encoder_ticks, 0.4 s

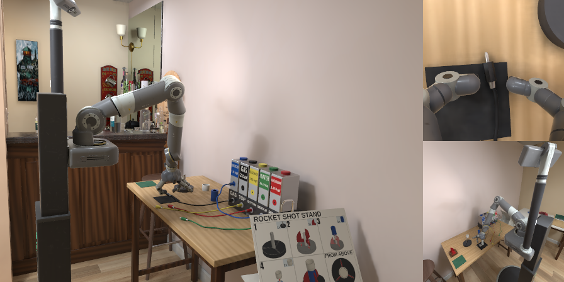R joints 8 61 27 113 -66 0 73, 533 240 29, 12 41 -90, 99 -8 9, 32, tips 0 -29 158, 30 124 157, 0 26 160, -30 124 157. Torso joints 910. Base. Camera -171 -1487 622, 48 86 -15, 87 -48 5
2143,2745,2354,3330,1295,2043,2883,32,0,-29,158,30,124,157,0,26,160,-30,124,157,910,0,0,2048

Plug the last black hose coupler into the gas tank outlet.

2104,2765,2308,3311,1320,2001,2891,21,0,-24,158,30,124,157,0,19,160,-30,124,157,910,0,0,2048
